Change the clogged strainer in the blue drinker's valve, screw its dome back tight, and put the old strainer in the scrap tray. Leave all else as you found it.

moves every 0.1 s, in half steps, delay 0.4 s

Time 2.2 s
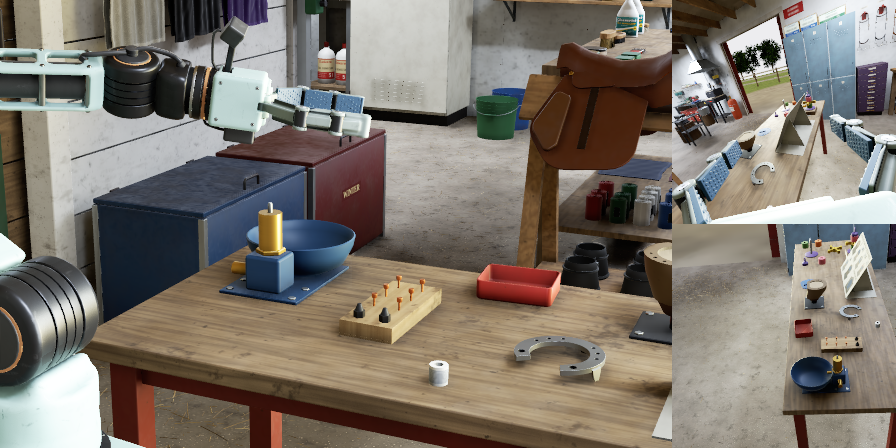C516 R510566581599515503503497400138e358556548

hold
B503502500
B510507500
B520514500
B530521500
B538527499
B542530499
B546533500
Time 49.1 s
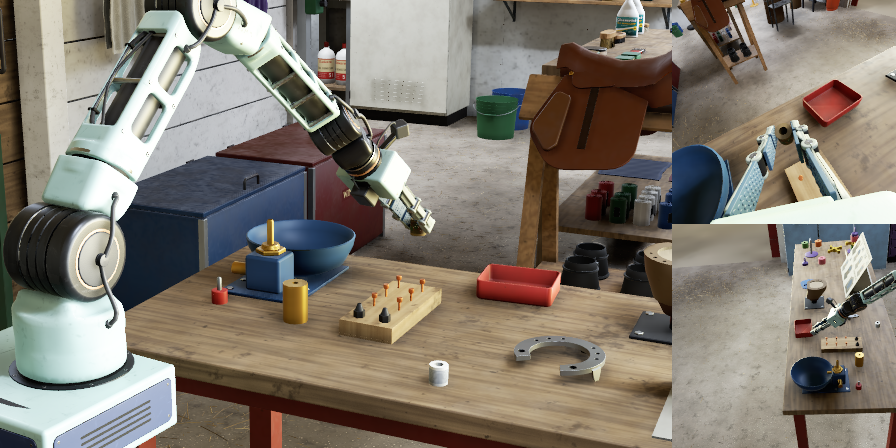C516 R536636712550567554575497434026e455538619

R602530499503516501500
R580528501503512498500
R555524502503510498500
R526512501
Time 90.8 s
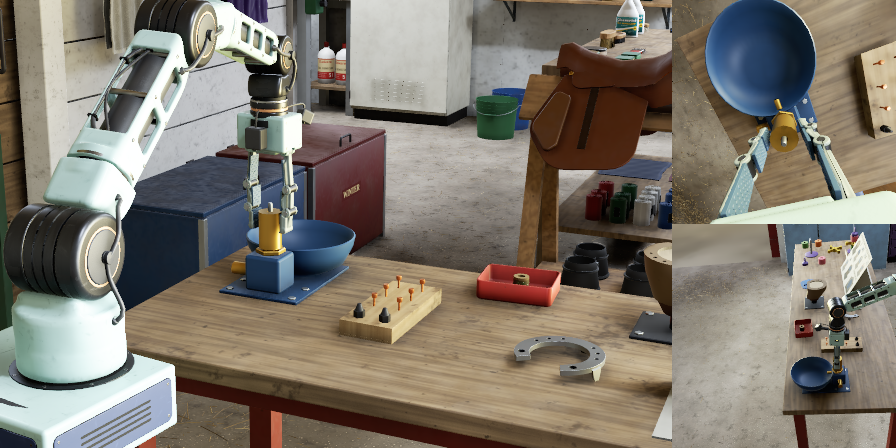C516 R471635714500600500587500451050e447547632

hold
hold
hold
R500500500500508500500
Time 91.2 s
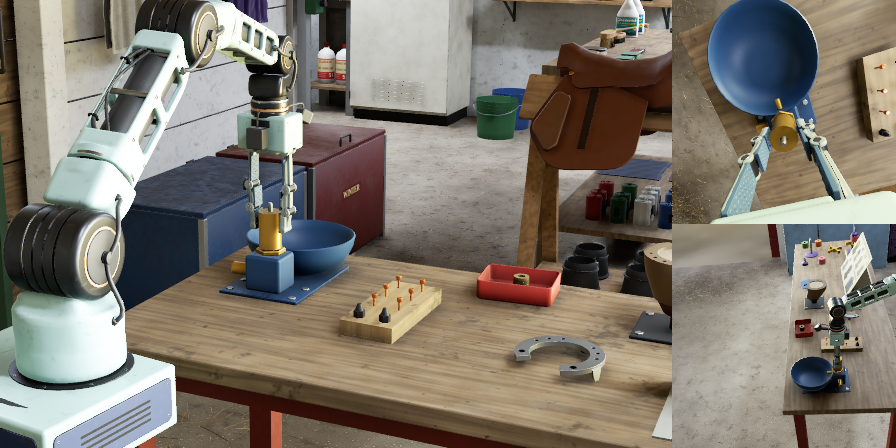C516 R471635714500600500589500454043e447547632

R500500500500546500500
R500500500500586500500
R500500500500604500500
R500500500500608500500
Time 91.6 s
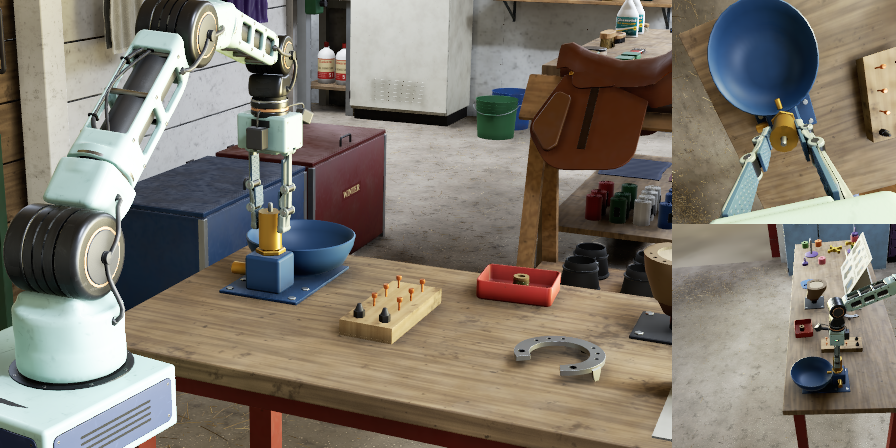C516 R471635714500600500589500454039e447547632

R500500500501608502500e475500508
R500500500501608502500
R498500501500610500500
R498500501500608500500
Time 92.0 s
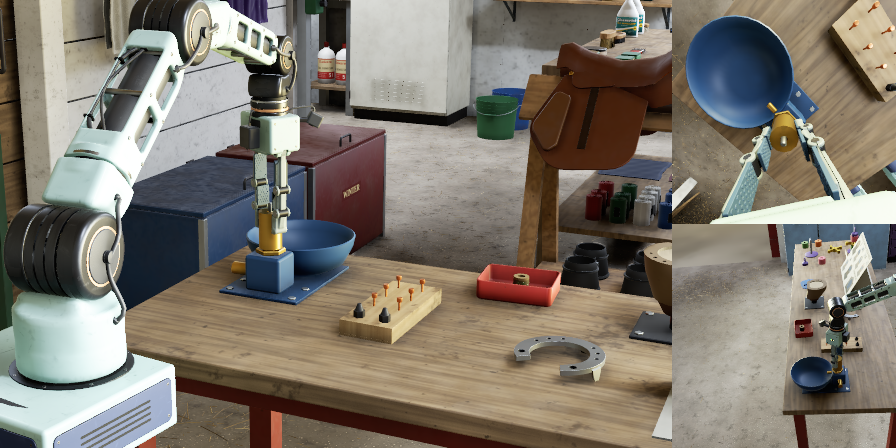C516 R471635714500600500561500421039e444547633

R498500501500608500500
R499500503500608500500
R499500503501606502500
R499500503501608502500
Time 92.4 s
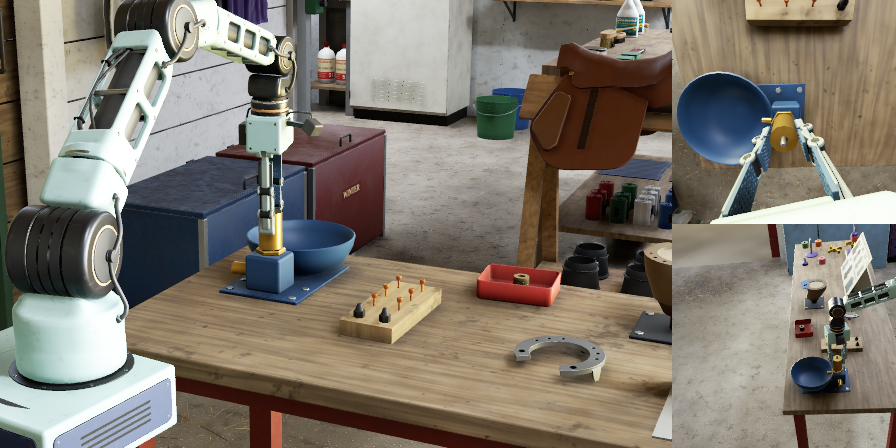C516 R471635714500600500482500402039e439547635

R499500503501608502500e477510512
R499500503501610502500
R499500503501610502500
R501500502501608502500
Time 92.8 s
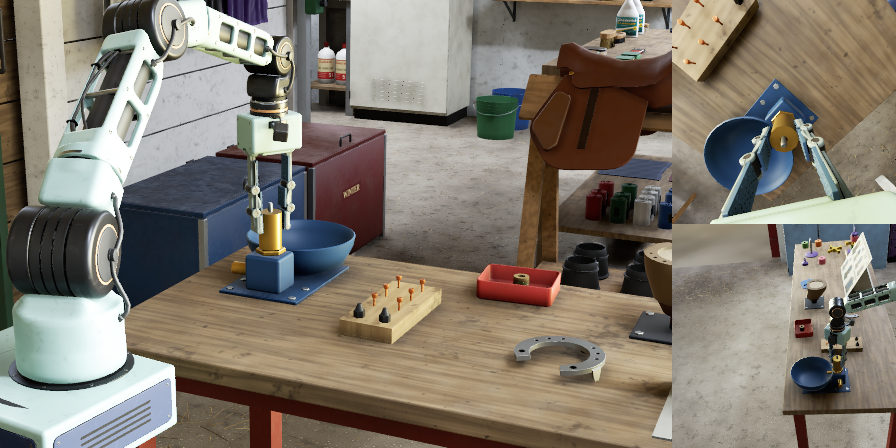C516 R471635714500600500411500455039e435547636

R501500502501608502500
R501500502501608502500
R501500502501606502500
R501500502501608502500e479514512
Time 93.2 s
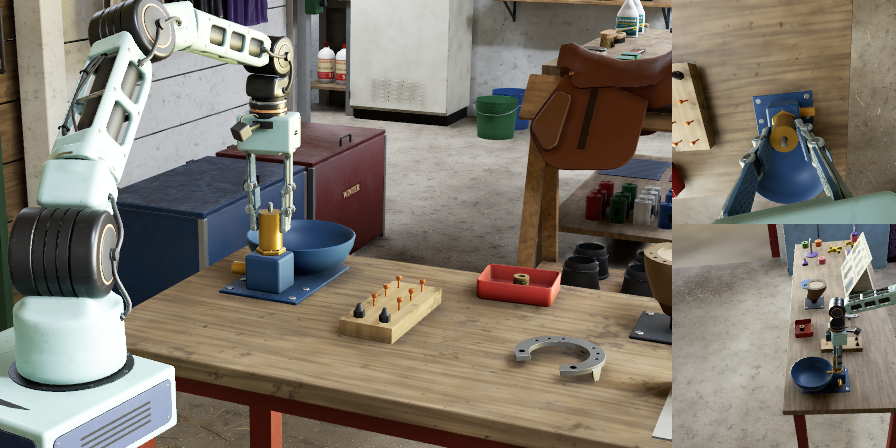C516 R471635714501600500406501535039e430549638

R501500502501608502500
R501500502500610500500
R501500502500608500500
R501500502502610499500
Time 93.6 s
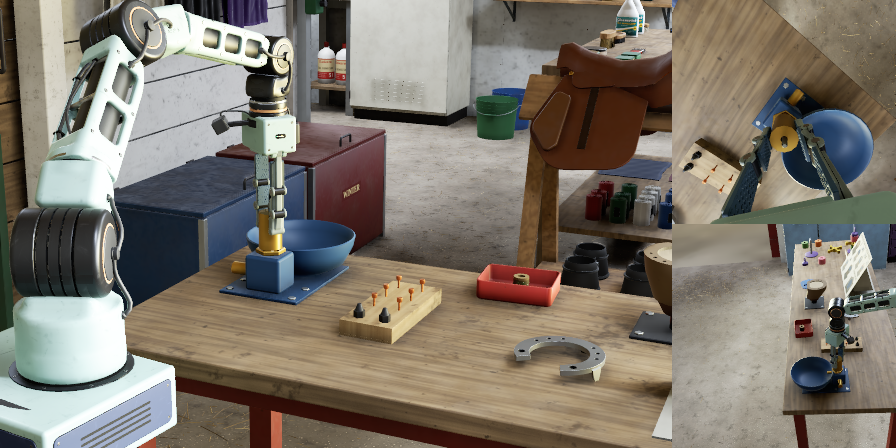C516 R471635714500600499461501592039e426551640

R501500502500610500500
R501500502500610500500e480516510
R500500500500608500500
R500502500500608500500
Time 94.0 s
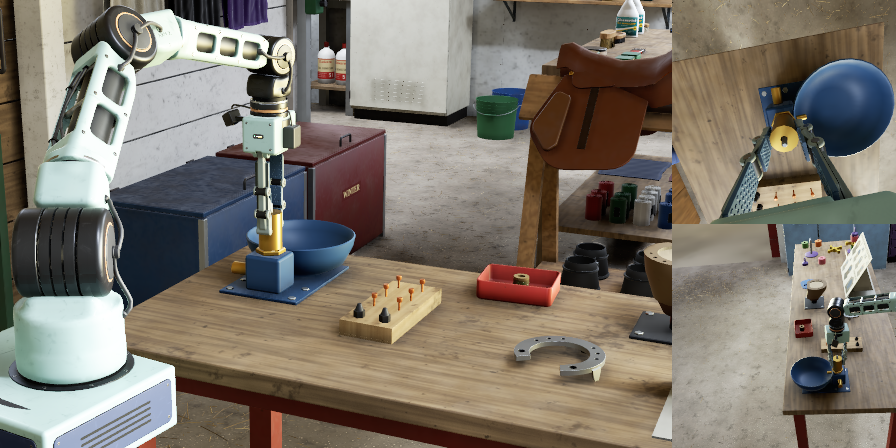C516 R471635714500600499541501591039e423554642

R500502500500608500500
R500502500500604500500e485518509
R500500500500580500500
R500500500500552500500
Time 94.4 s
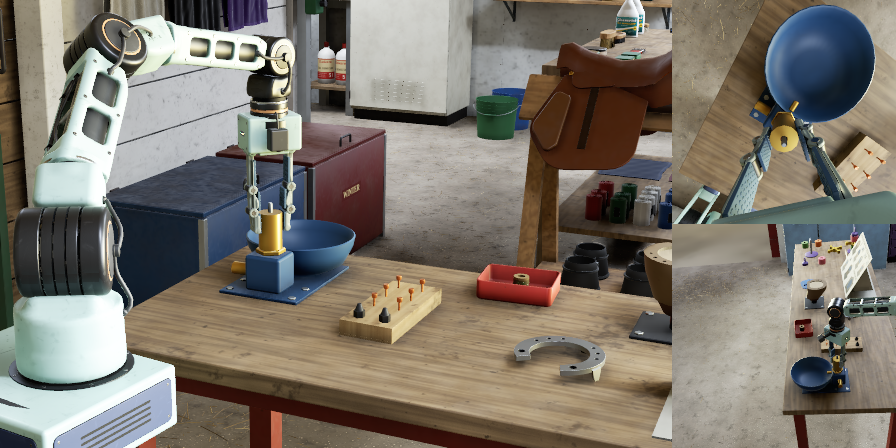C516 R471635714500600500595500531039e419557644

R500500500500528500500
hold
hold
R500500500500504500520
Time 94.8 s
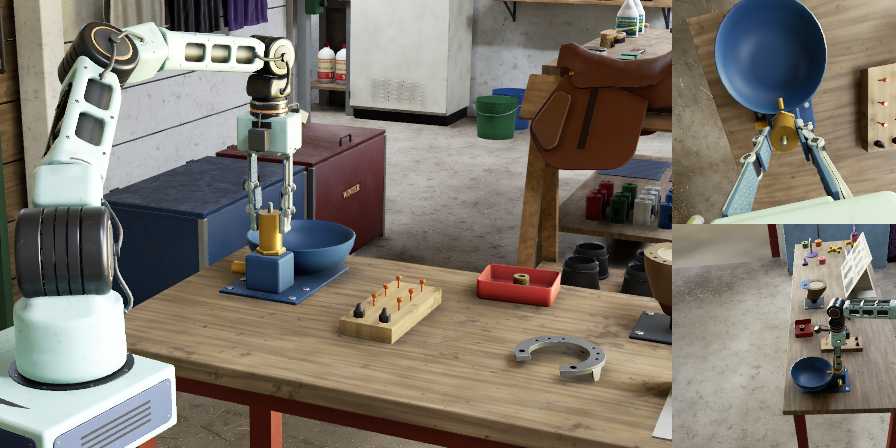C516 R471635714500600500592500460039e416560646

hold
hold
hold
hold
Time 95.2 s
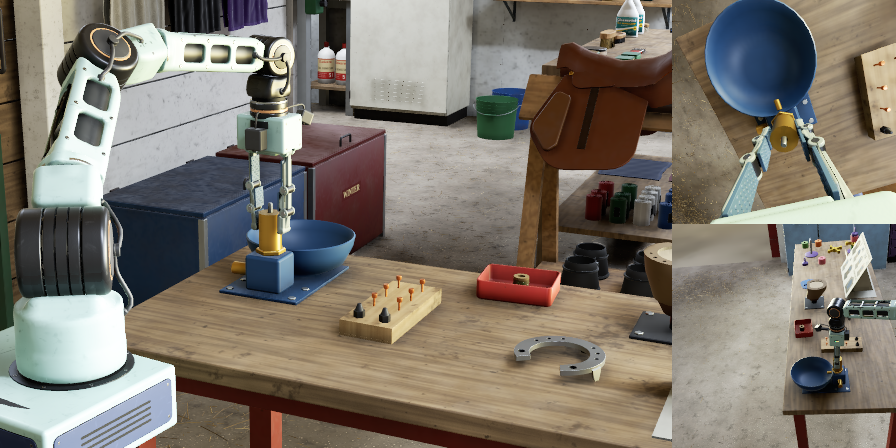C516 R471635714500600500587500451039e416561646

hold
R499480498
R499458498501500502500
R499446498507494500500
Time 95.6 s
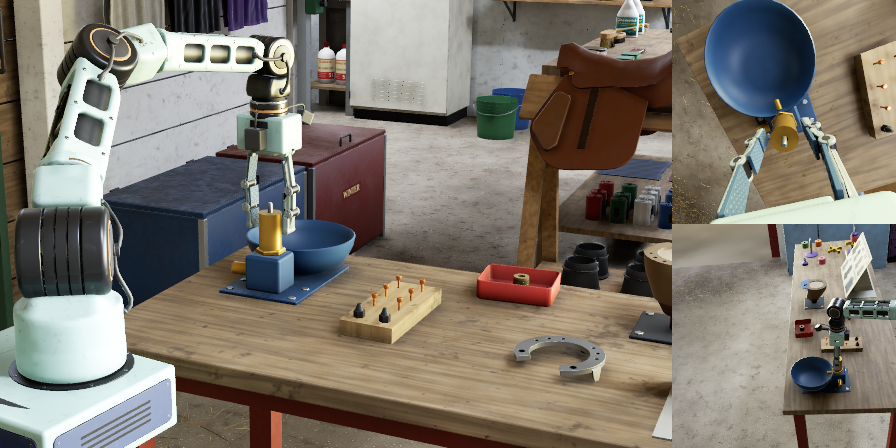C516 R471635714500600500586500450060e416561646

R501450497514486501540
R498460492519480500540
R499468487523478500540e474446457
R498472485525476499540
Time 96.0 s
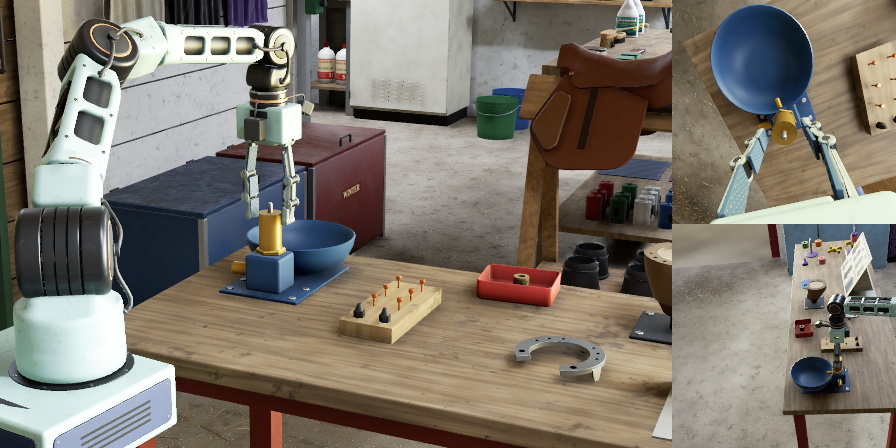C516 R471631714500600500586500450060e416559645

R499472482526476496532
R497474480526478496500
R495476480526478496500
R495476480525478494500
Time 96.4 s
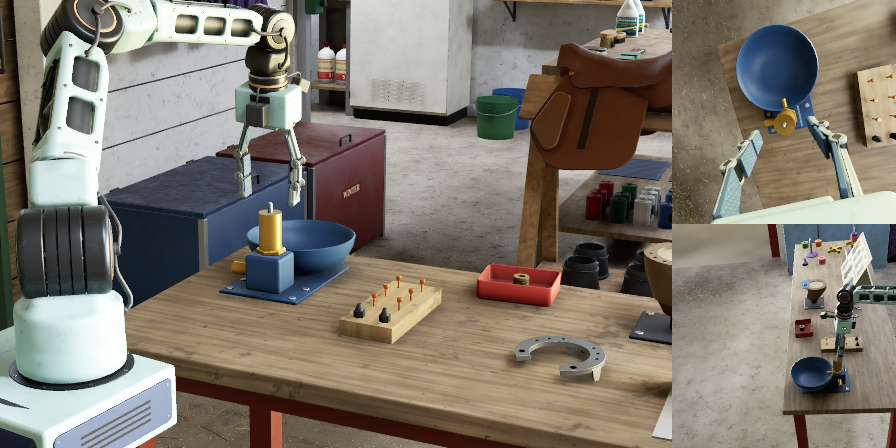C516 R471622712499599516593507464085e413549638

R492474479526480493500
R488474477526482493500
R488476477527482491500
R488478477527482491500
